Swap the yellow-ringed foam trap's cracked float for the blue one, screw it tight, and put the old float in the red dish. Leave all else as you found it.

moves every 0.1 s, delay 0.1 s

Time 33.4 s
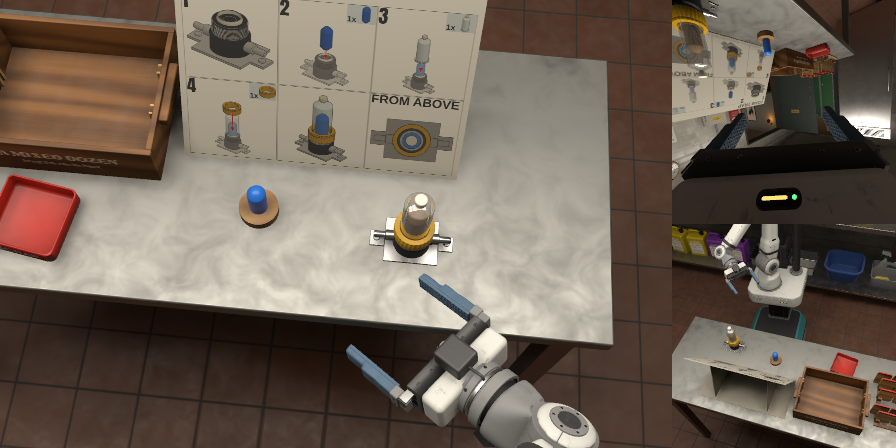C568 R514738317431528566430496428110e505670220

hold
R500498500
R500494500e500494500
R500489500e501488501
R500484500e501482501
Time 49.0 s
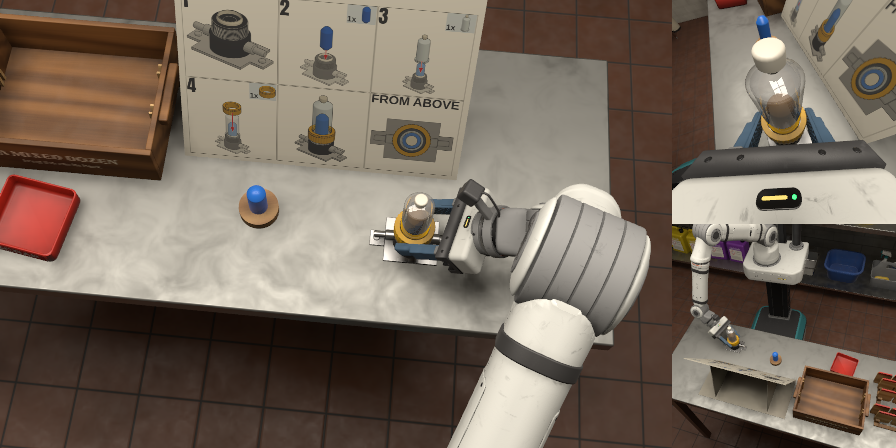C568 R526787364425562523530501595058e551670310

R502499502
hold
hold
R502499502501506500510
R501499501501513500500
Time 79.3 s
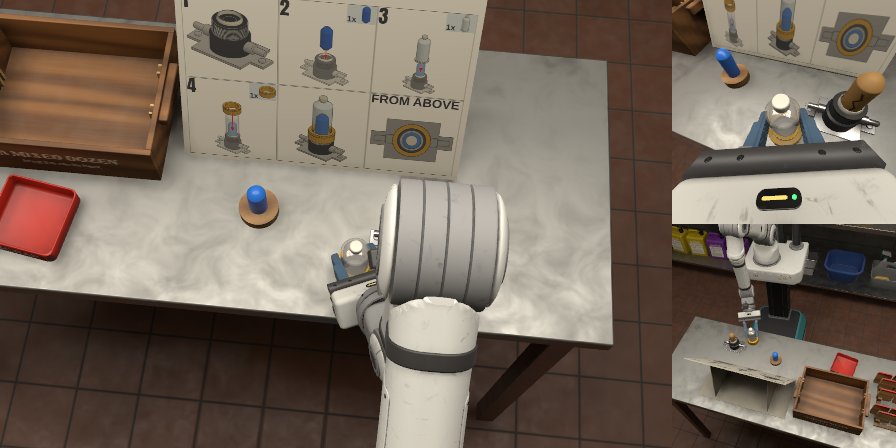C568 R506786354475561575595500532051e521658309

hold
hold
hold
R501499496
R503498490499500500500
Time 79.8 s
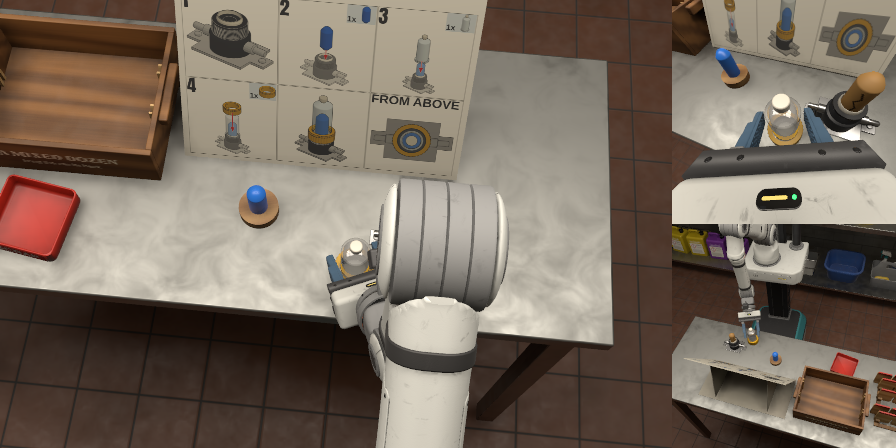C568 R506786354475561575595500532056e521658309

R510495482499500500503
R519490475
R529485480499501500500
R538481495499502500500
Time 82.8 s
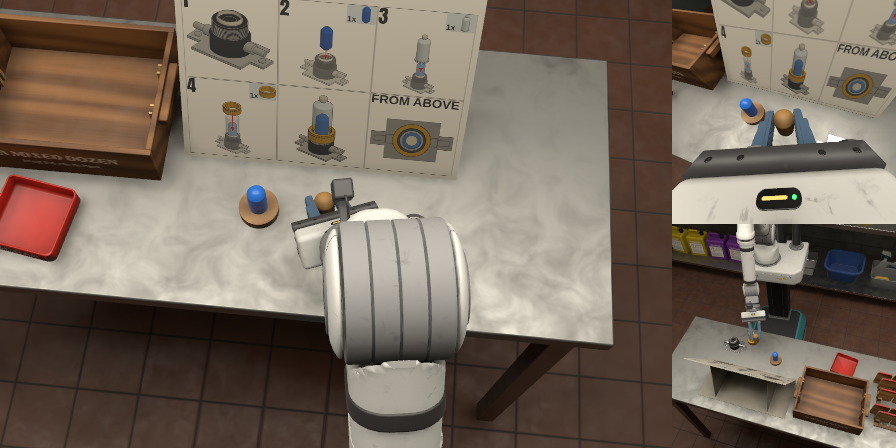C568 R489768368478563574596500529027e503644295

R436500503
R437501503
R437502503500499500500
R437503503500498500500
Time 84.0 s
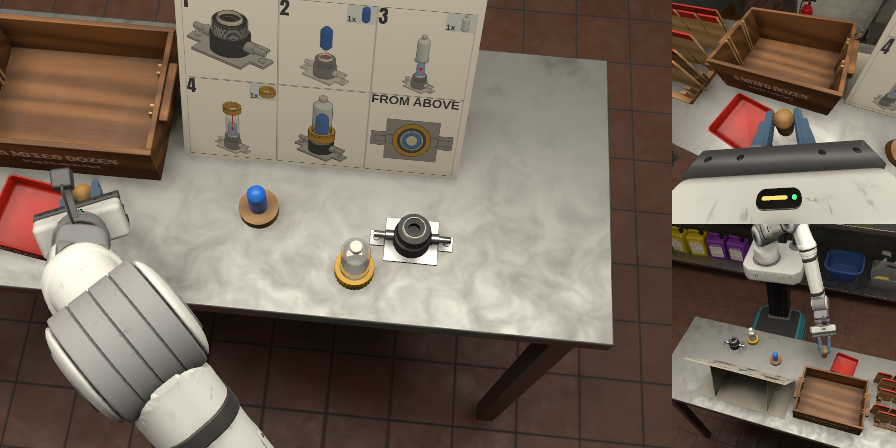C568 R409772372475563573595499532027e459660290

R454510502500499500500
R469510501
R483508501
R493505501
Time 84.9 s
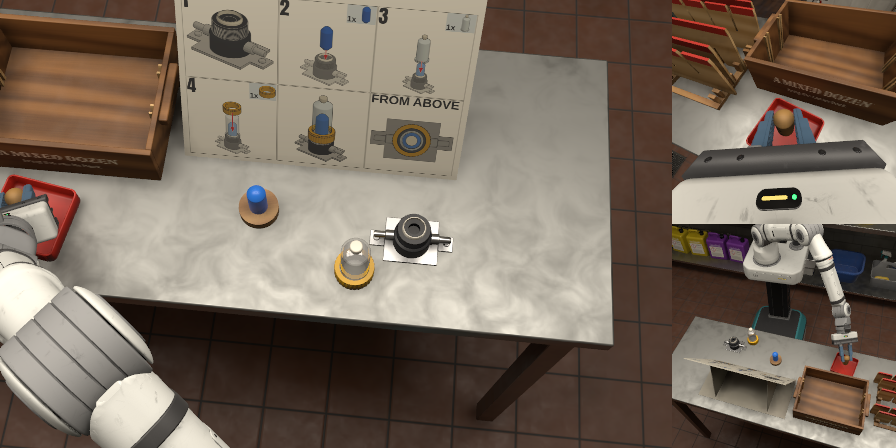C568 R386777373474563573594500534027e448672289

R500505500
R500512500
R500517501
R500519502
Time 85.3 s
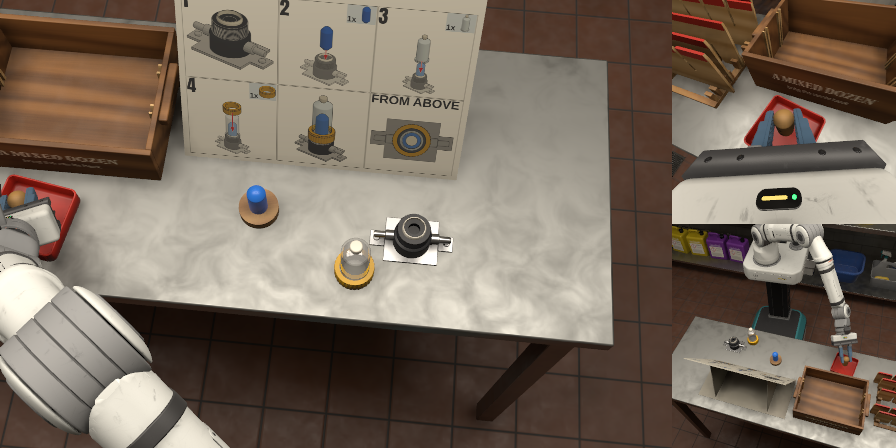C568 R386782373474563573594500534027e447675290

R500516501
R500511500
R500505500
hold
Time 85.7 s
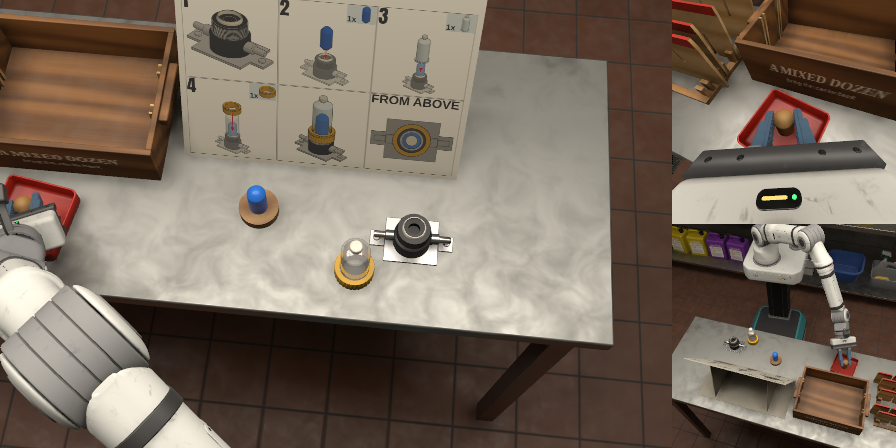C568 R386786374474563574594500533027e446679292

hold
R500500500500500500500
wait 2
R500501500
R500501500500500500515
hold
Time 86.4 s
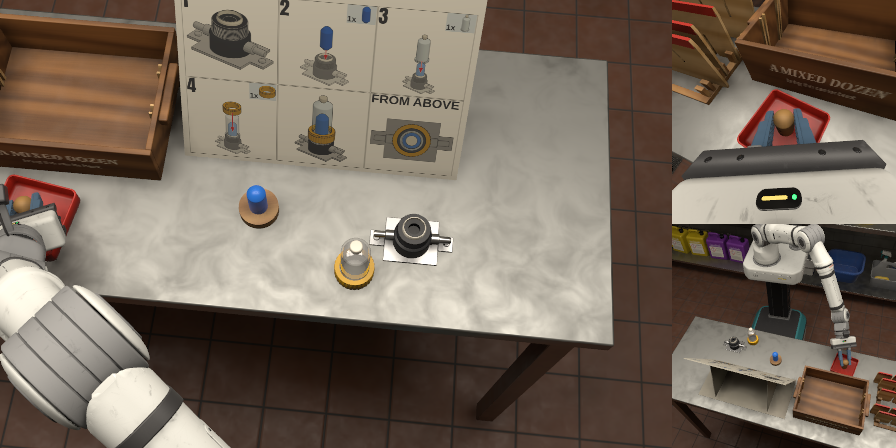C568 R386786374474562574594500533027e446679292

hold
hold
R500499500
hold
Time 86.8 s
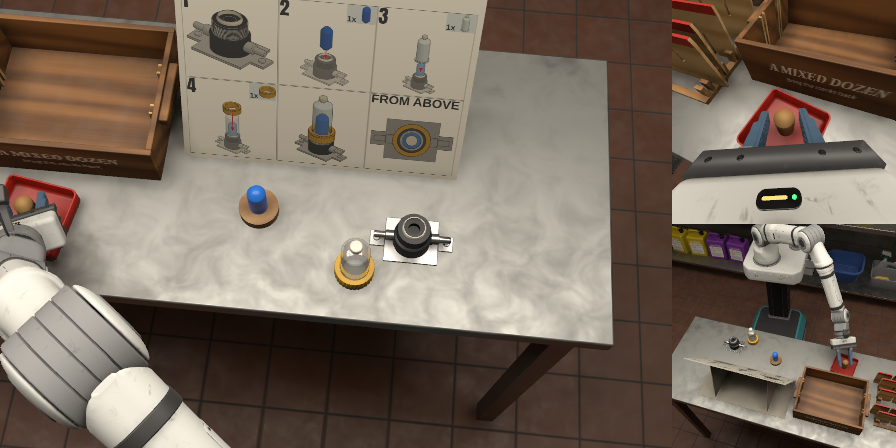C568 R386787374474562574594500533042e445679292

R501499498500500500504
R503500493
R508499487499500500510
R517497484
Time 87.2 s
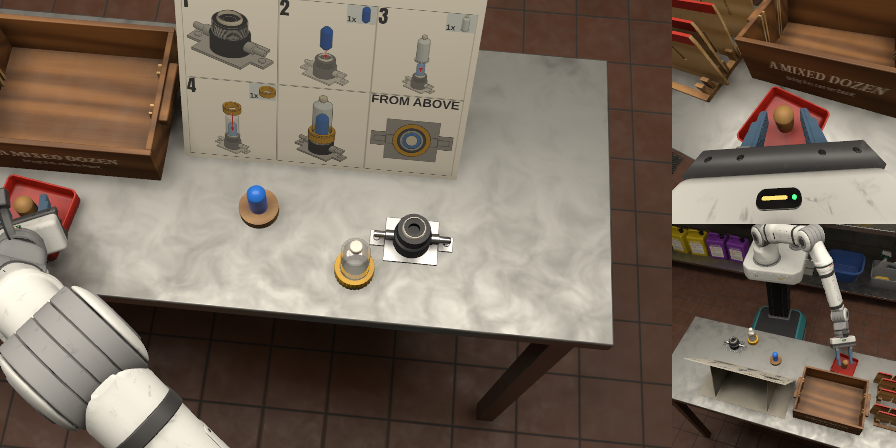C568 R388787371474563573594500533054e446677291

R528494485
R541494487
R551493489499501499500
R556493491
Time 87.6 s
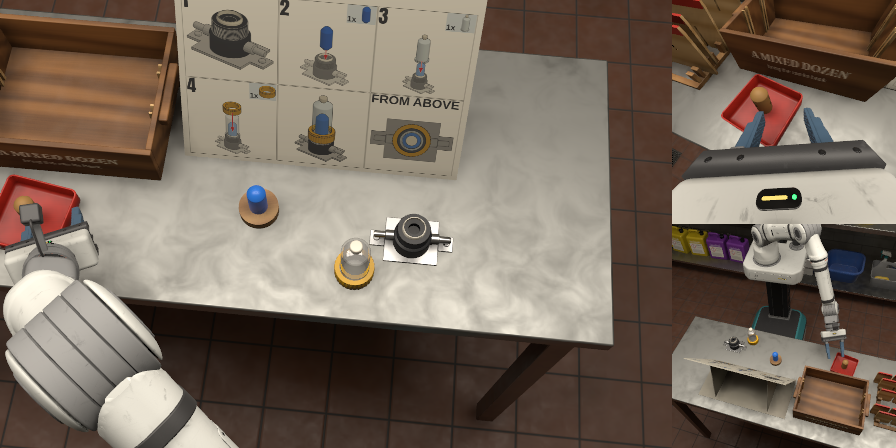C568 R401784366474563573594500534056e450670290

R558493493499502500500
R559495495499502500500
R558495496499502499500
R558495497
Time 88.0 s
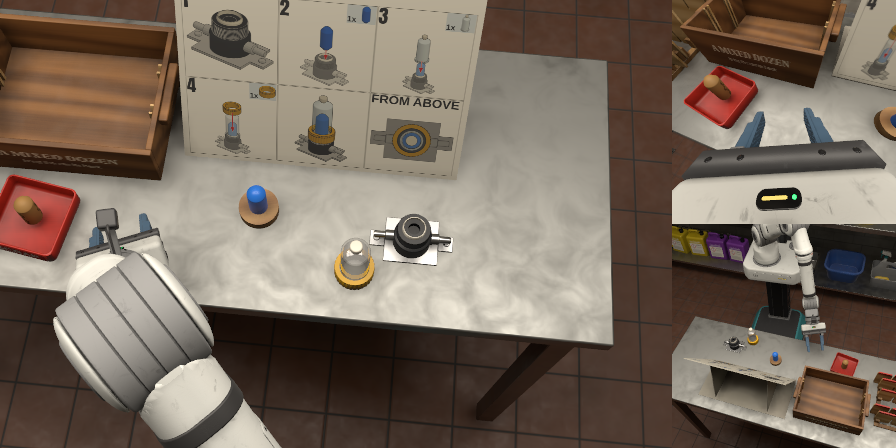C568 R430782363476565572595500531056e465658293

R558495498499501499500
R559496499499502500500
R558496501499502500500
R556497502
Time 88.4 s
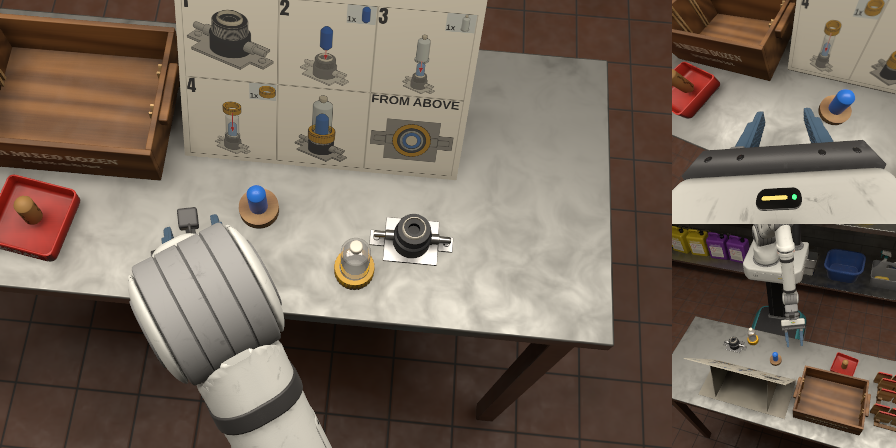C568 R452780362477566572596500530056e476654296

R551498504499501499500
R540500507
R527502508
R514503506
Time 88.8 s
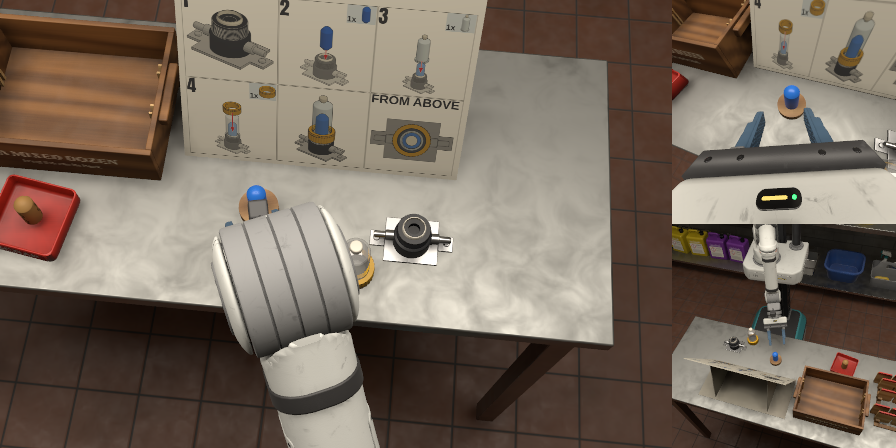C568 R472780364479567572596500529056e491651300

R505502504
hold
R500500501
hold
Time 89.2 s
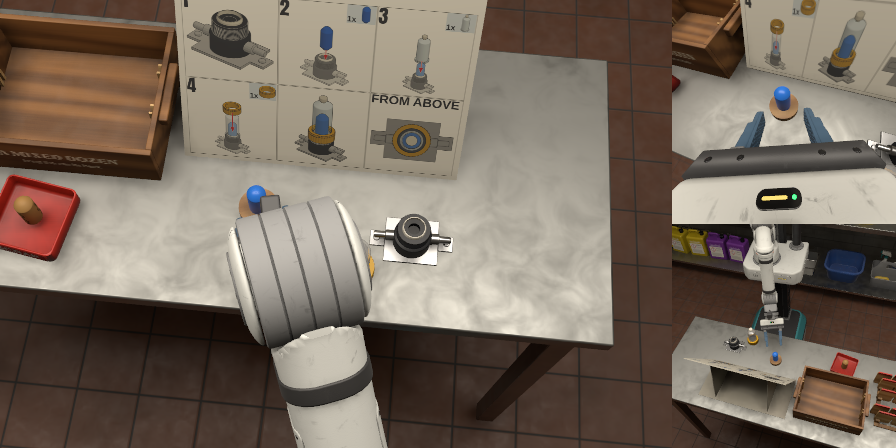C568 R474780366479567572596500529056e493652302

hold
hold
R498502506500500500497
R496506513500500500492
R493510522
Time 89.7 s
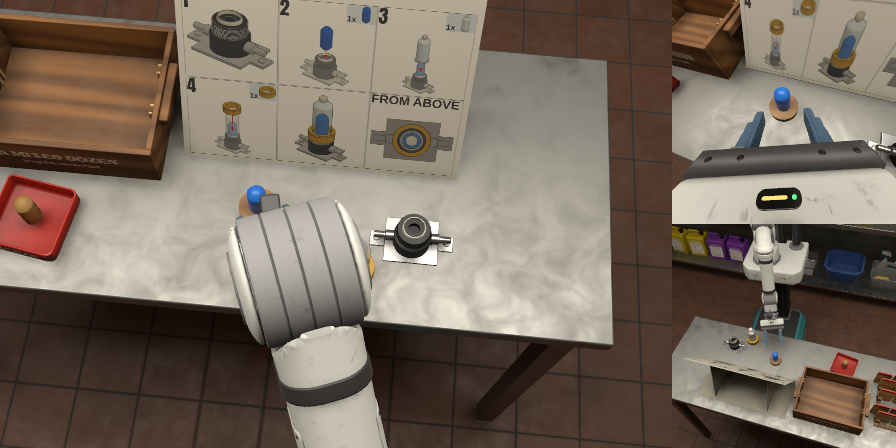C568 R474781367479567572596500529054e493653302

R491512527500500501494
R492511523
R495507516
R498503508
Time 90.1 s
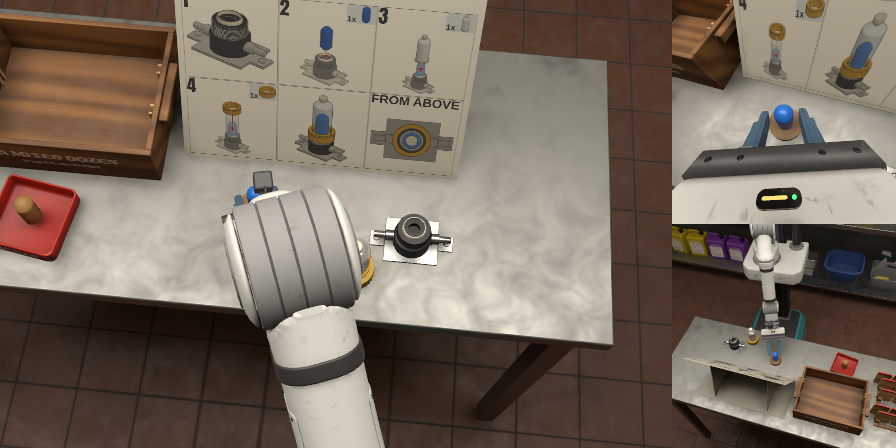C568 R471785377478567571596500529042e492659307

hold
hold
R500499500500500500481
hold
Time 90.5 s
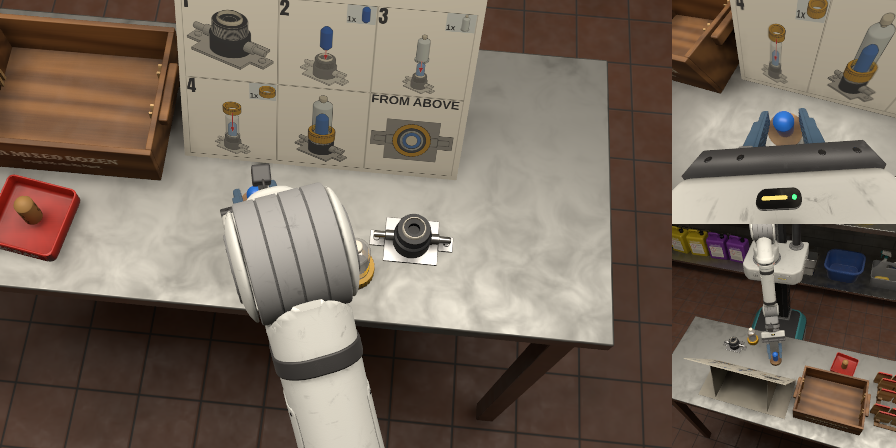C568 R470786379478566572596500529042e491660308

hold
R500500499
hold
hold
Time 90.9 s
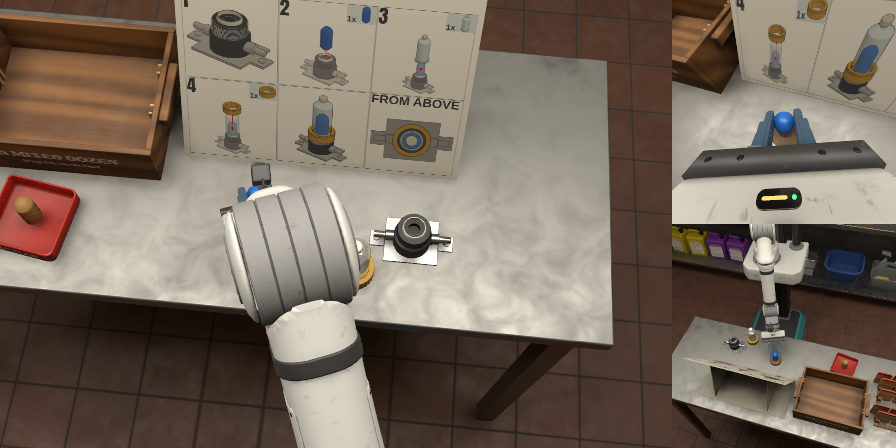C568 R470786379478566572596500529027e491660308

R500500500500500500496
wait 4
R500494500
R502488500
R509482498
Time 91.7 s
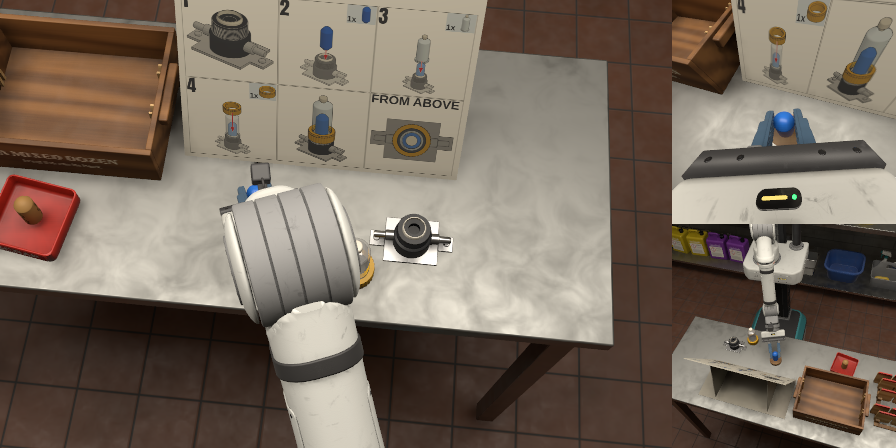C568 R470785379478566572596500529027e492660308

R518478496
R532478493
R544479489
R552481488
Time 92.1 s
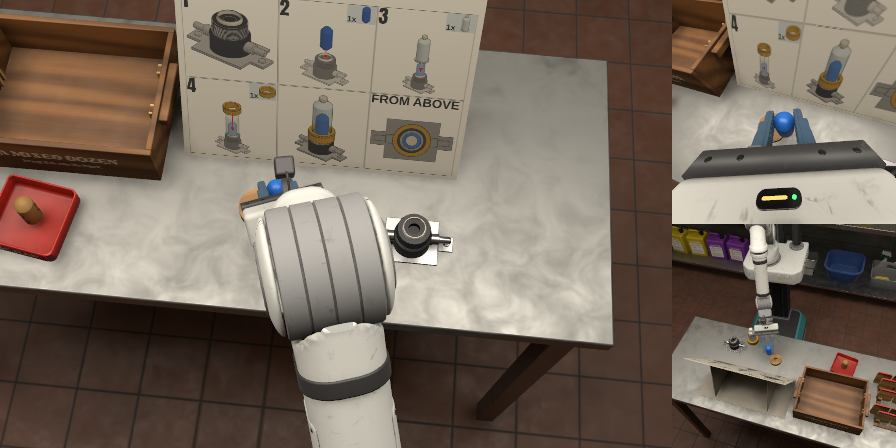C568 R481776377478566572596500529027e498652303

R555484488
R556487488
R556490488
R555493487
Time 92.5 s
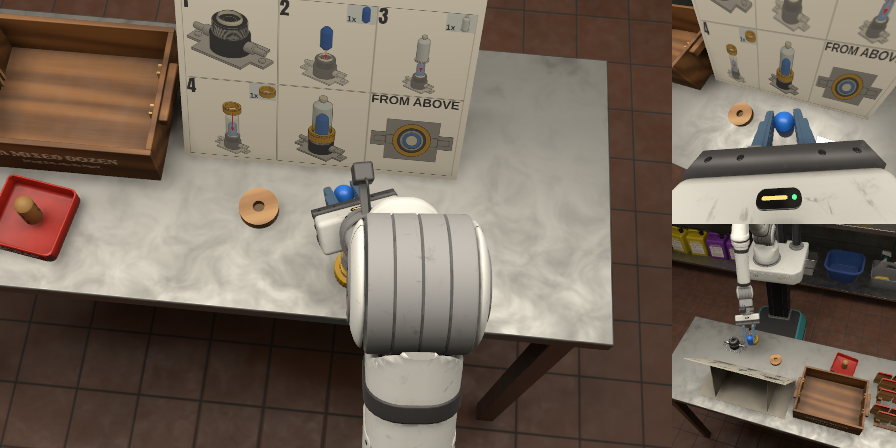C568 R508769371478566572596500529027e518644296

R551497488
R542502490
R530507493
R516508497
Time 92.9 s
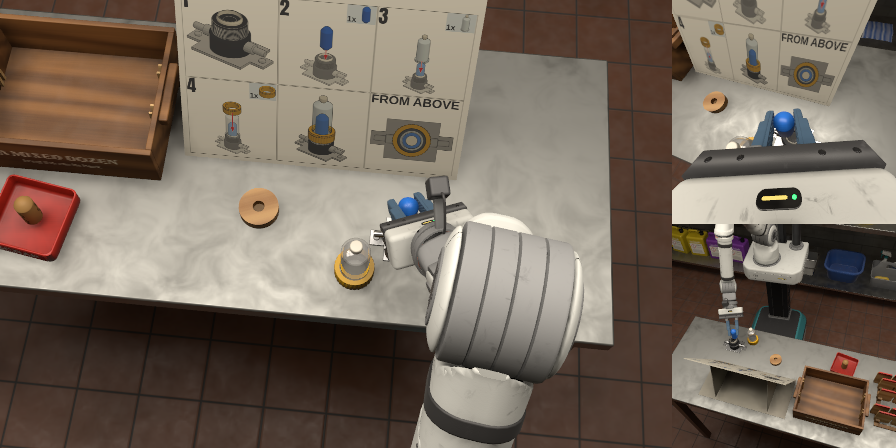C568 R525769366478566572596500529027e529643294

R506506499
R501503500
hold
hold
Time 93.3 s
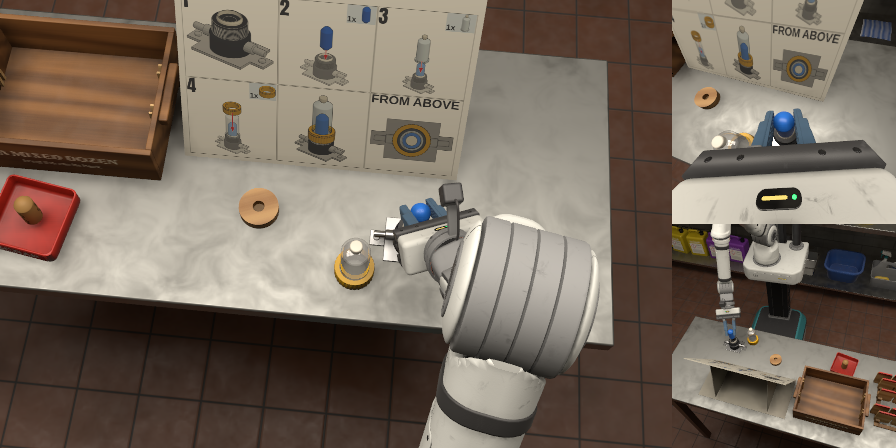C568 R528771366479567572596500529027e532645295

R498504501
R498508503
R499511503
R499510501
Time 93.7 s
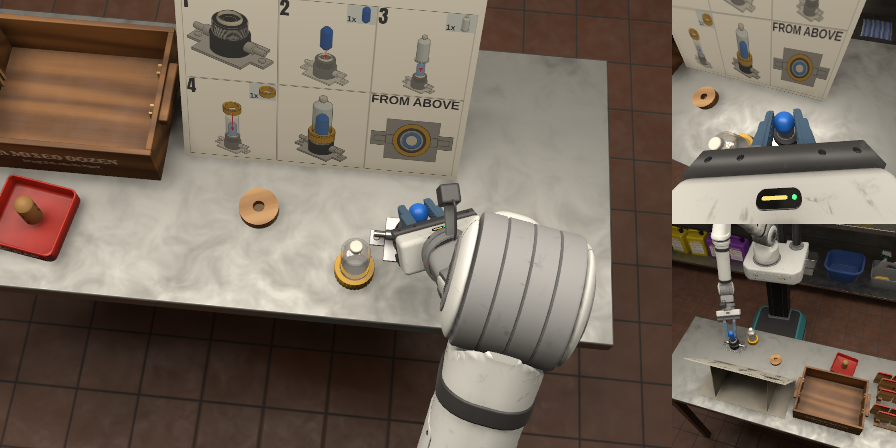C568 R527774367479567572596500529027e533648298

R499509500
R499508500
R500504500
R500501500
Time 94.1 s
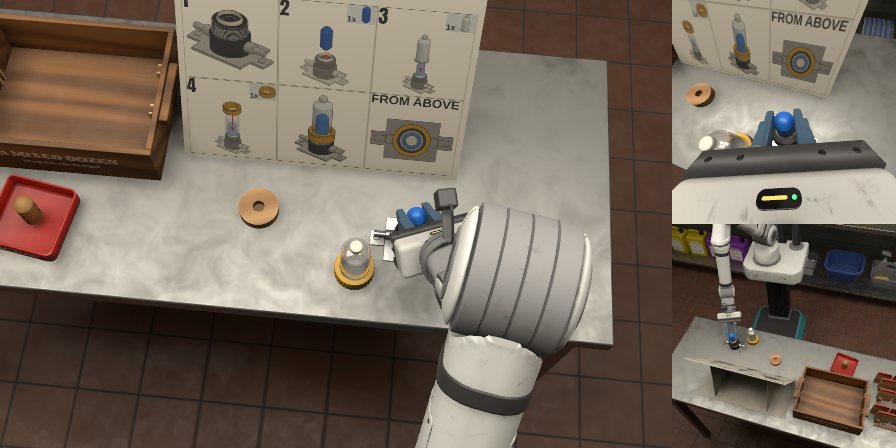C568 R527777367479567572596500529027e533650300

hold
hold
R500500500500500500519
hold
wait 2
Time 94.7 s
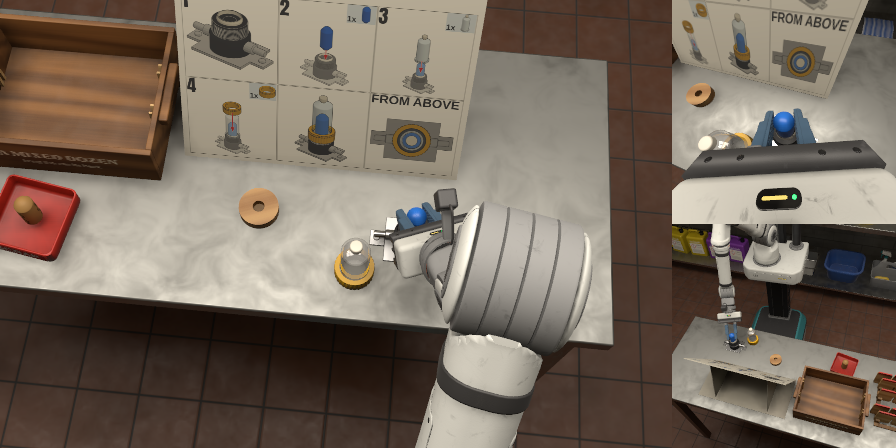C568 R527777367479566572596500529036e533650300

hold
hold
R501498498500500500505
R502494494
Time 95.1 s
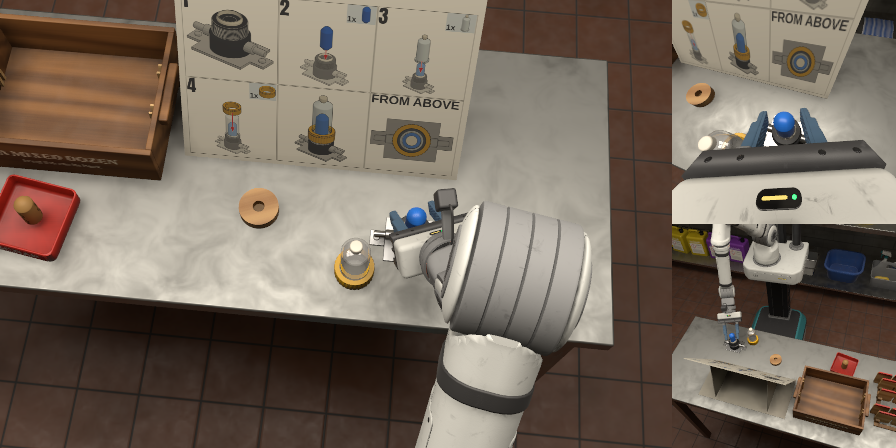C568 R527777367479566572596500529050e533650300

R501486486501500500511
R499477478
R490472474502499501500
R475471474502499501500
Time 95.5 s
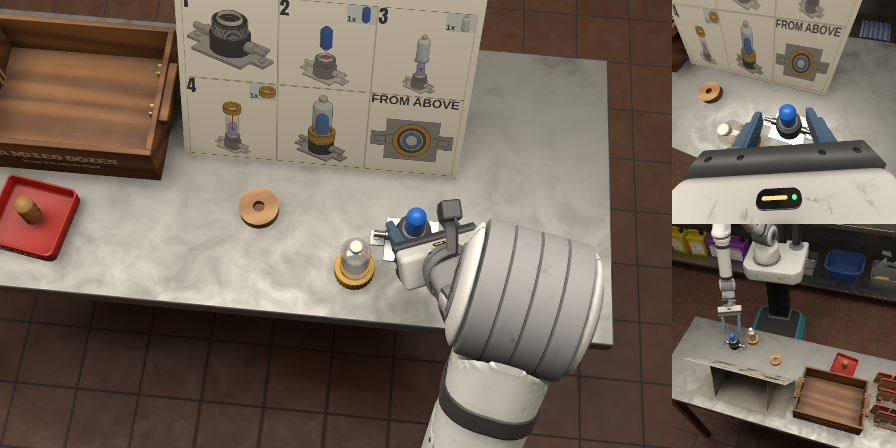C568 R526769358478565573596500529062e532642291

R463478480502499501500
R458492487503498501500
R465507494
R477519500501499500500
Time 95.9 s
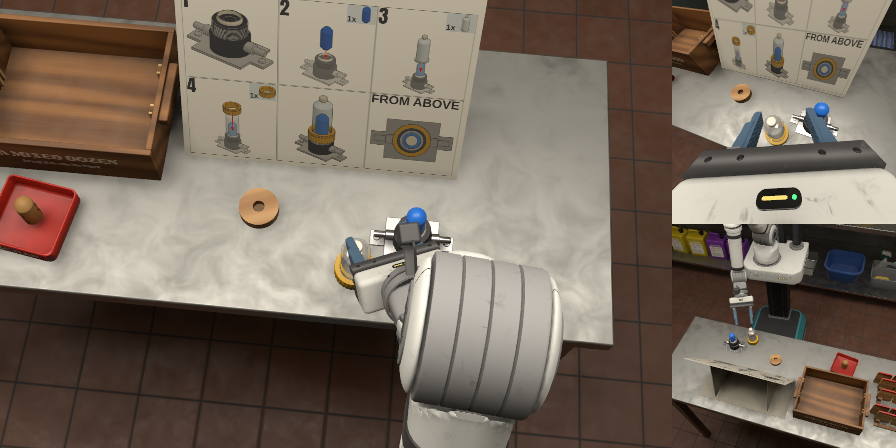C568 R511764352476562574595500531062e524637286

R488520501
R495513501
R499505500
R500501500
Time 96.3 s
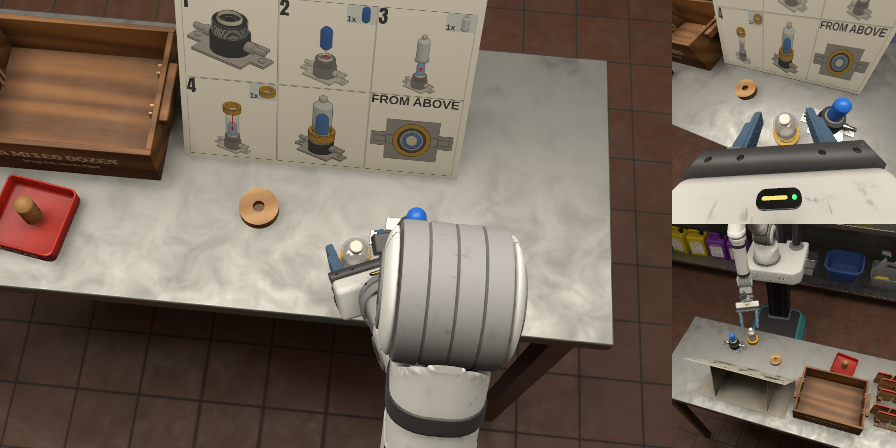C568 R507770352476562575595500531062e520643295

hold
hold
hold
R500507500
R499516502
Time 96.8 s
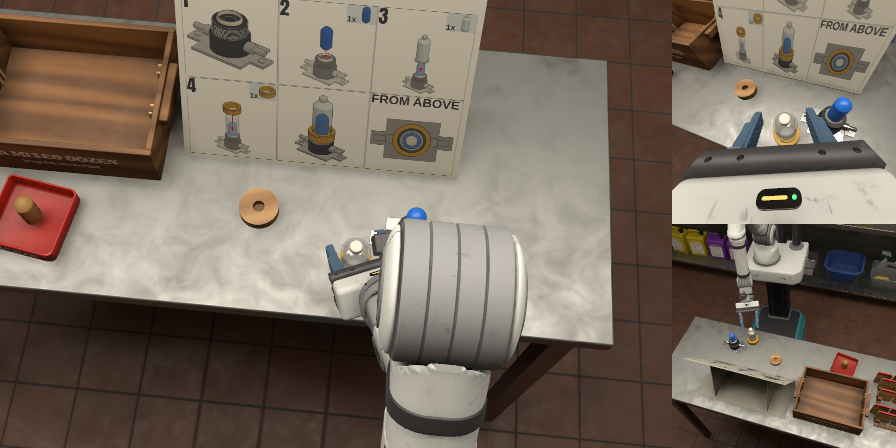C568 R507772352476562575595500531062e520644296

R499527503
R499533504501500500492
R499528503
R499519502
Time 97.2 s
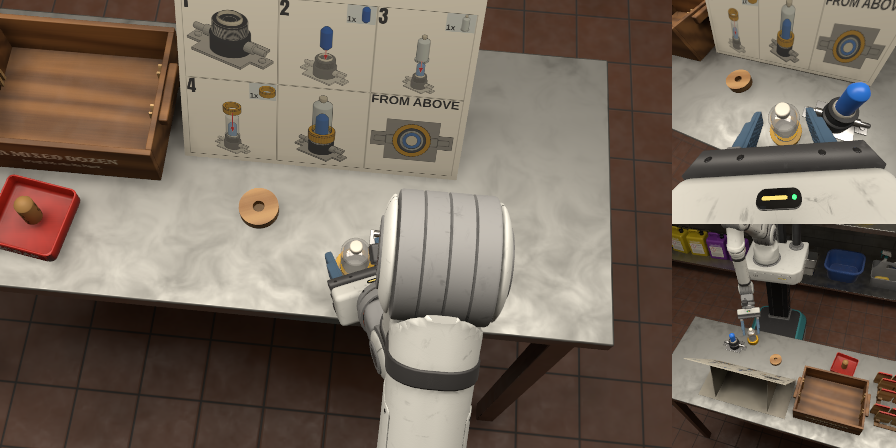C568 R506783354475562575595500531058e520653305

R500509500
hold
R500500500
R499499500500500500483
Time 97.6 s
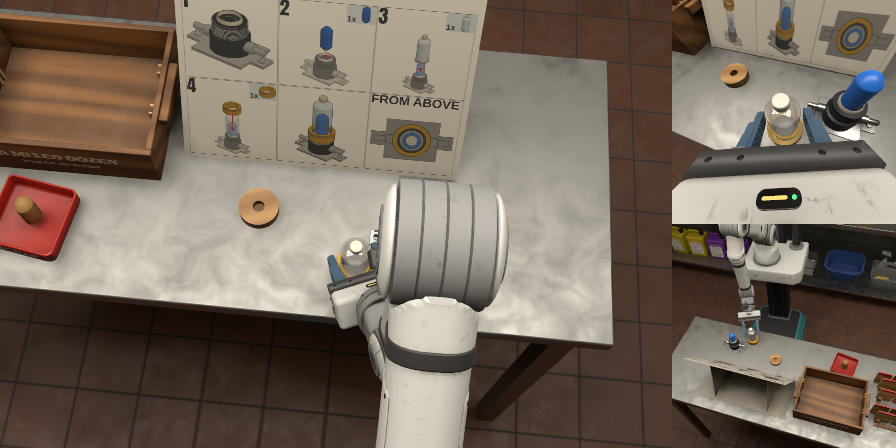C568 R506786354476561575595500531054e521658309

hold
hold
hold
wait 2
R500493500
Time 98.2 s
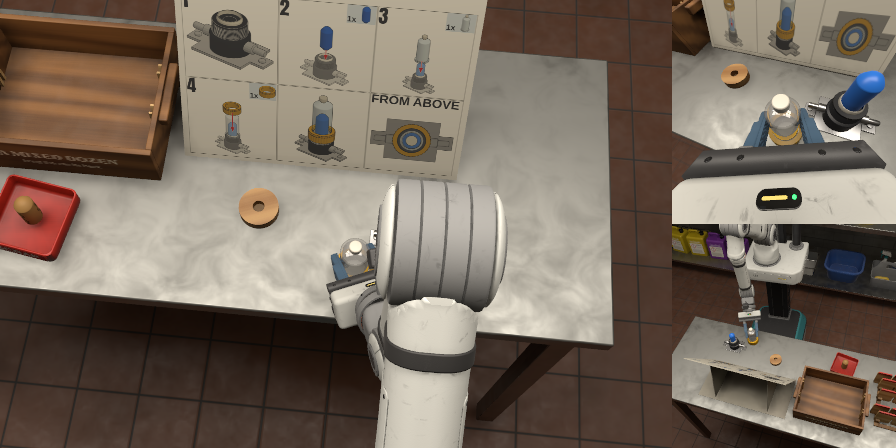C568 R506786354476561575595500531041e520658309

R501485500500499500500
R504472502500497500500
R508459505500494501500
R514449509500489501500
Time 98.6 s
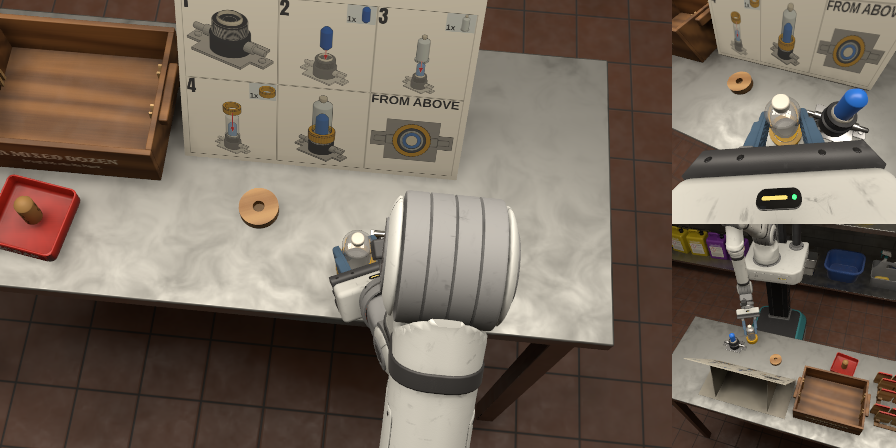C568 R508775355472561574593500536041e523647299

R519445511500485501500
R525448514500484500500
R530456517500485500500
R532475517500488500500
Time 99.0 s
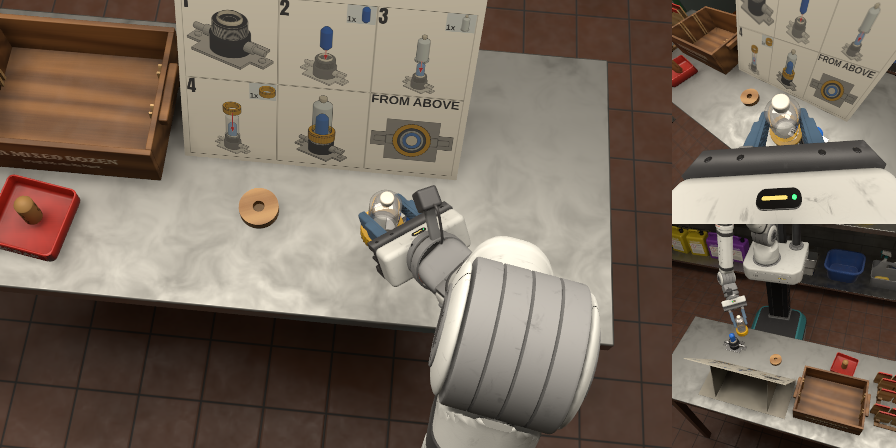C568 R516755360458561567585500553041e529637284

R529494514500492500500
R518506510500495500500
R508511505500497500500
R502508501
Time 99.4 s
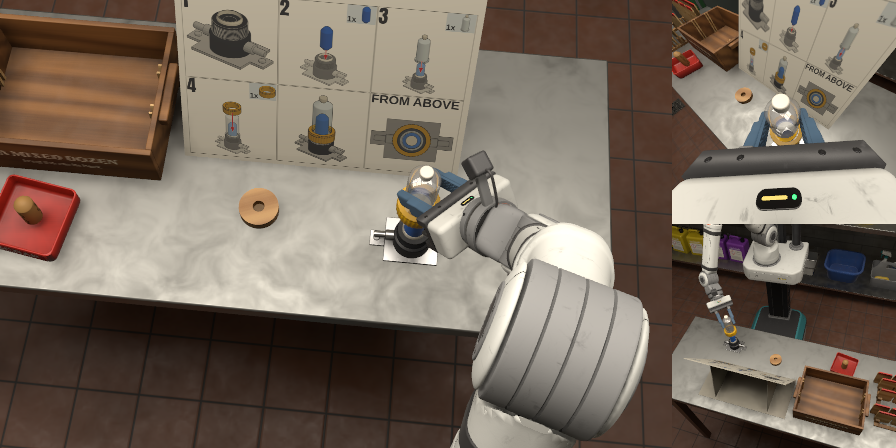C568 R527754366451562561578500563041e537639285

hold
hold
hold
hold
R500505500
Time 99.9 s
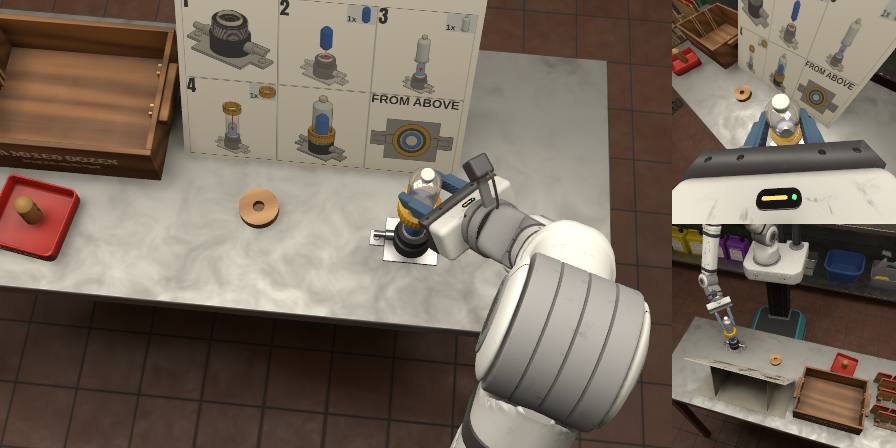C568 R527754366451562561578500563041e537639286

R500512499
R500522499
R500529499
R500529499
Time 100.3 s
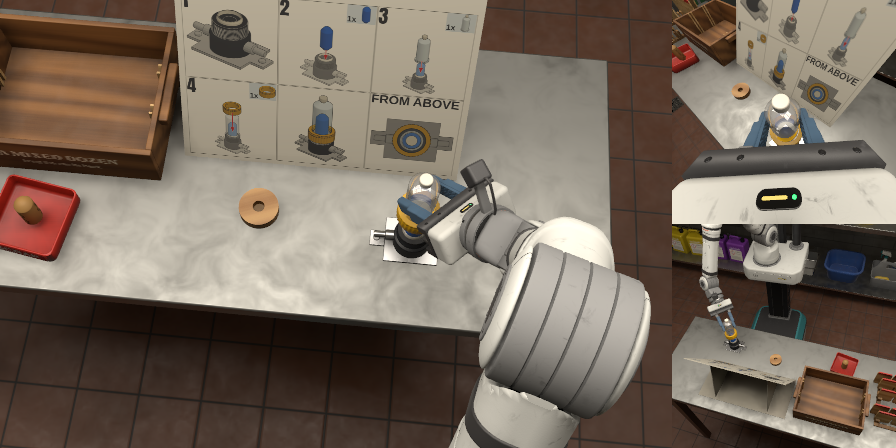C568 R527761365450562561578500563041e540645292

R500523500
R500517499
R500512499
R500509500
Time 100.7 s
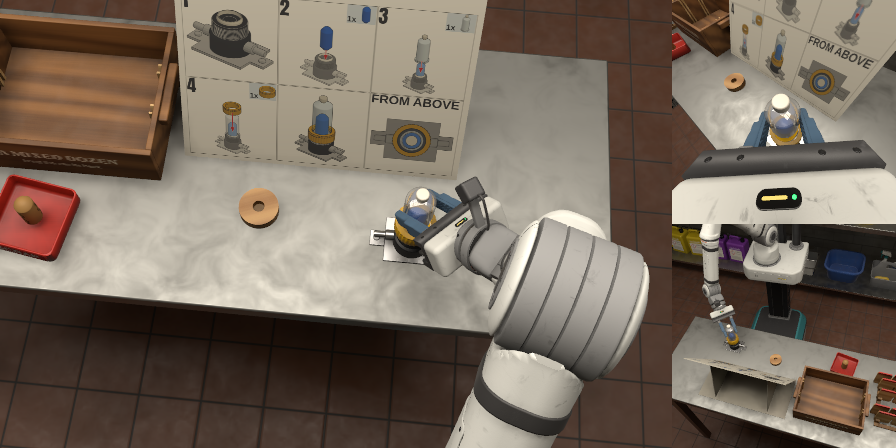C568 R527770365450562561578500563041e542649296

R500507500
R500504499
R500501499
hold
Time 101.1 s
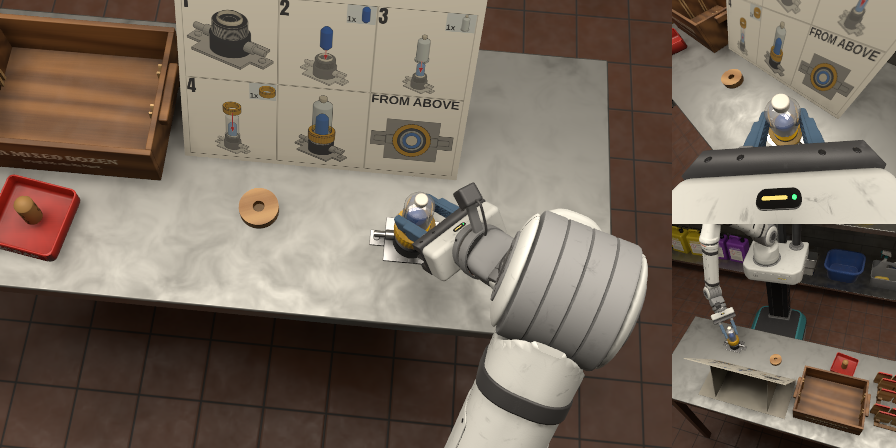C568 R527773365450561561578500563041e543651298

hold
R500501500500500500513
hold
hold
hold
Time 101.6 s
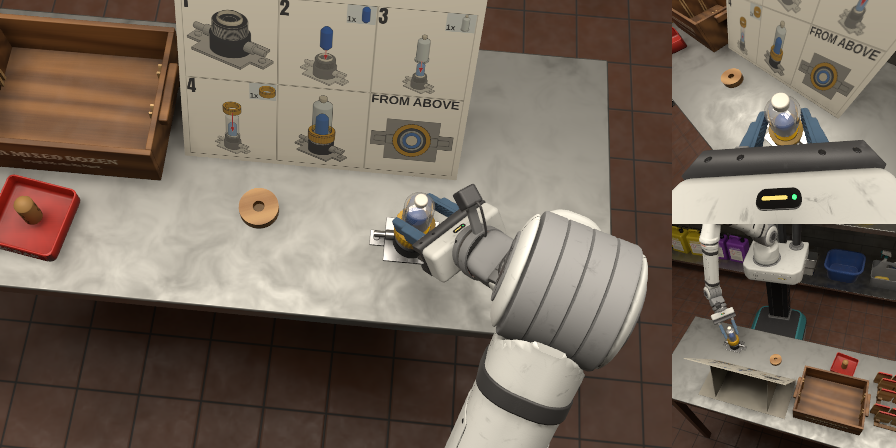C568 R527774365451562561578500563054e543652298

hold
hold
R500500500500498500516
R499502500500495500500
R499506499500490500500
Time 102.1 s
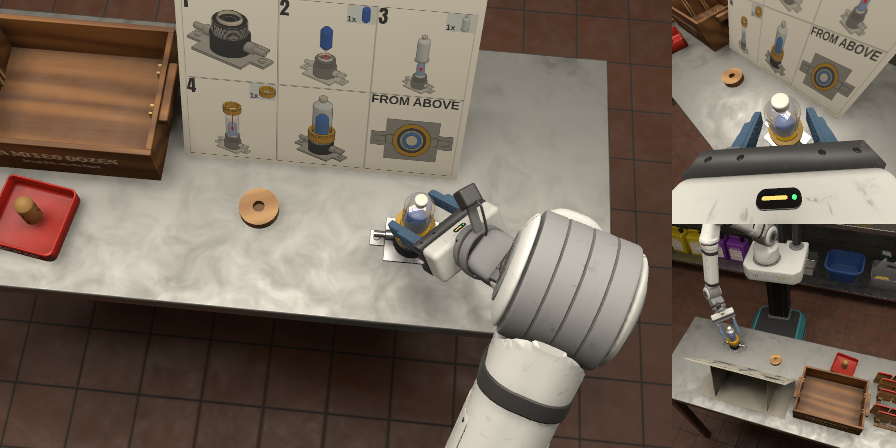C568 R527774365449562560576500565067e543652298

R499510499500484500500
R499514499500478501500
R498517498500472501500
R499518498500471500500
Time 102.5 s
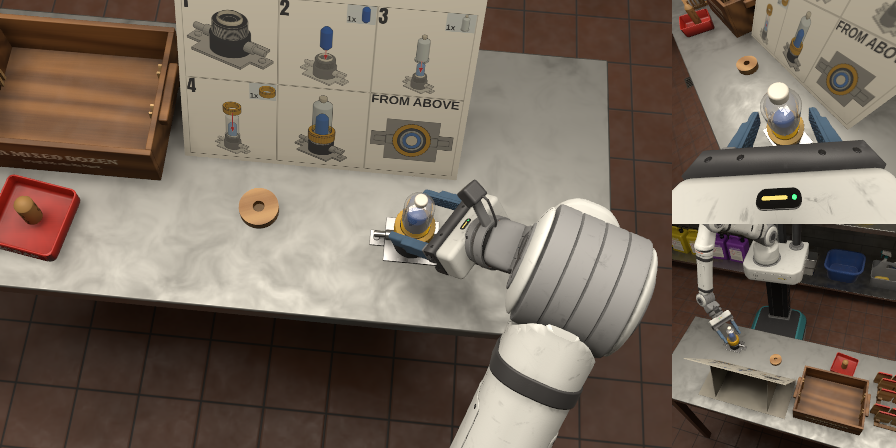C568 R526779365434561544556500583070e547658302

R500516497500474500500
R500512497500480500492
R500508498500488500500
R499504500500494500500
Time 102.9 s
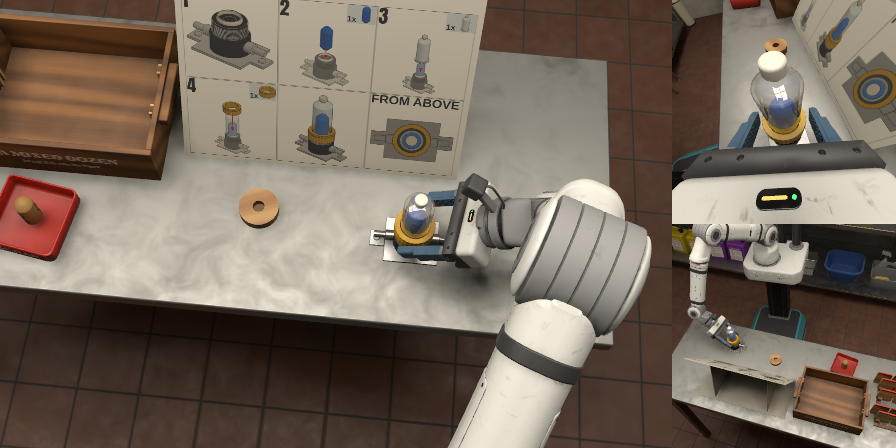C568 R526785364423562518523500597070e551671310

R499501500
hold
R500499500501500500500
hold
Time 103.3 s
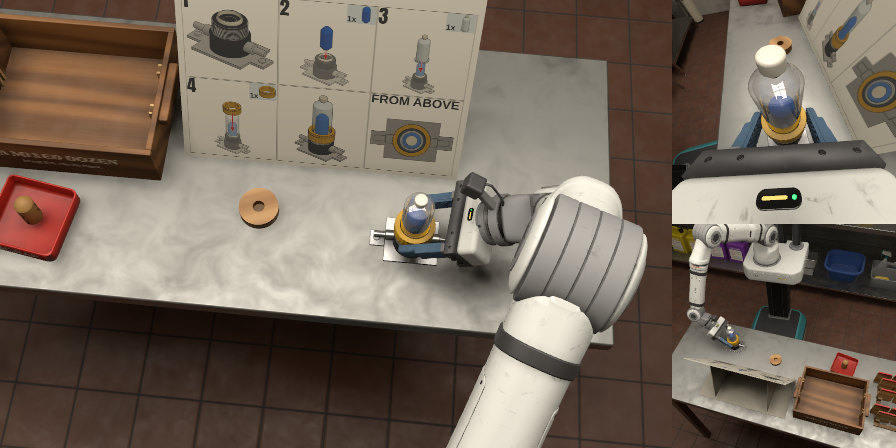C568 R526786364423561516521500598062e551671310

R500500500500500500500
hold
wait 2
R500500500500506500491
R500500501500513500500
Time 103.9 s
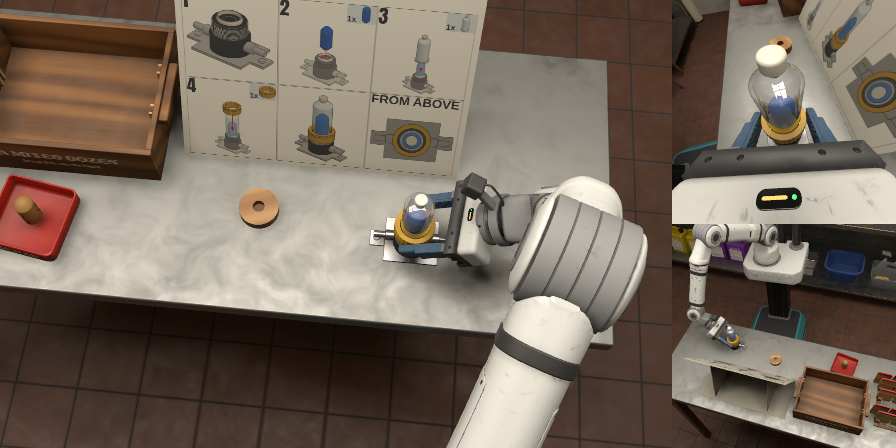C568 R526786364423561519524500597062e551671310

R500499502500524500500
R501500503500533500500
R502500503500537500500
R502500503500538499500
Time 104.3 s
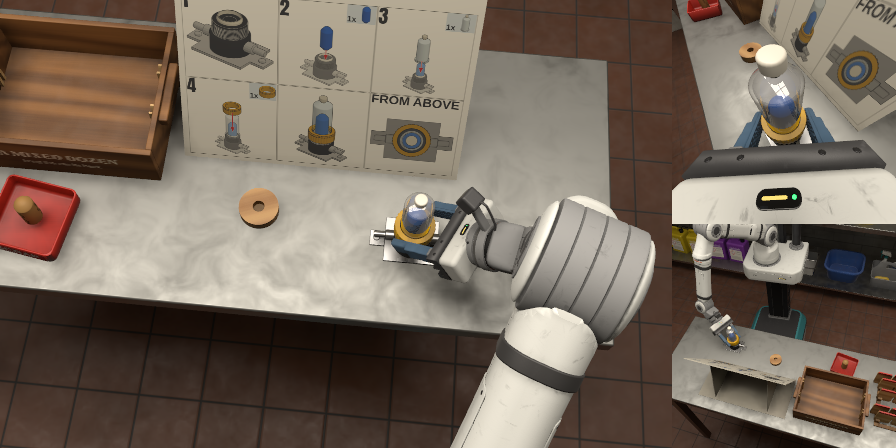C568 R526786365435561546558500581058e550666307

R503500503499538499500
R503500502499537500500
R503501502499537500500
R504501501499537500500
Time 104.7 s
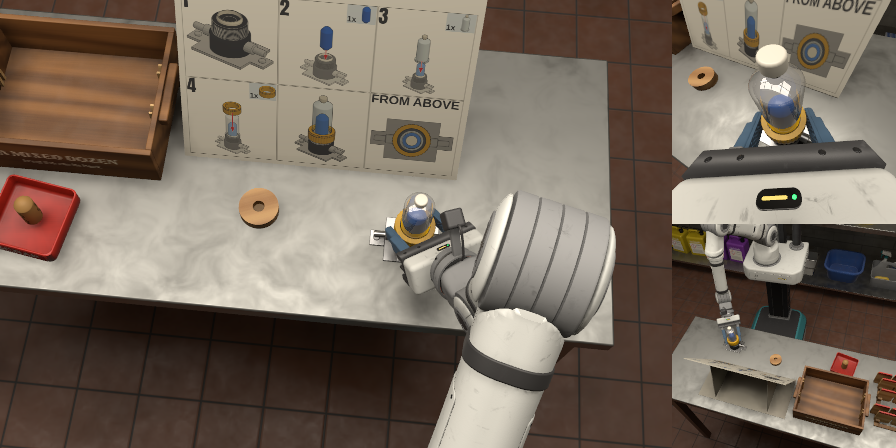C568 R528786366477561576596500530058e537659307

R504501501499538500500
R504501500500539499500
R505501500500539499500
R505500499500538499500
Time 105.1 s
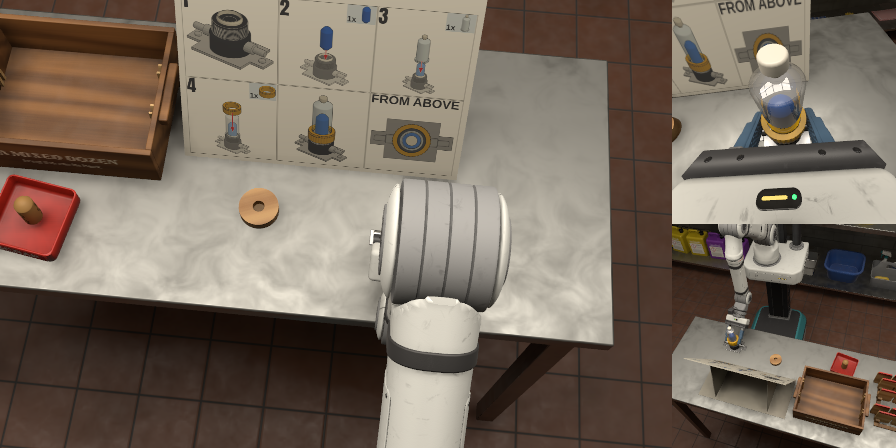C568 R529786367522561576596500472058e516659310

R505500499500538500500
R504500498500538499500
R504500498500537499500
R503500498500537499500
